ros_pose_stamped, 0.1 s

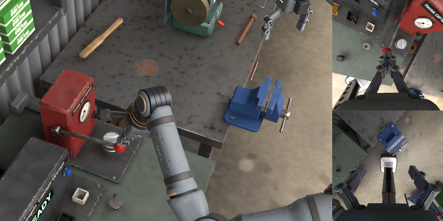R 606 34 405, 0 0 -100, 0 -100 0, 106. L 533 541 232, 31 21 -93, 92 -32 24, 0. Camera -181 815 1249, 57 -32 -76, -40 -91 8
right_pose: {position: {x: 0.6063, y: 0.0339, z: 0.4050}, orientation: {x: -1.000, y: 0.000, z: 0.002, w: 0.001}}
right_gripper: {position: 0.1059}
left_pose: {position: {x: 0.5334, y: 0.5409, z: 0.2321}, orientation: {x: 0.788, y: 0.585, z: 0.191, w: 0.007}}
left_gripper: {position: 0.0000}

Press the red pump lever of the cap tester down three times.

right_pose: {position: {x: 0.6061, y: 0.0340, z: 0.4053}, orientation: {x: -1.000, y: 0.000, z: 0.002, w: 0.001}}
left_pose: {position: {x: 0.5315, y: 0.5393, z: 0.2142}, orientation: {x: 0.788, y: 0.585, z: 0.191, w: 0.008}}
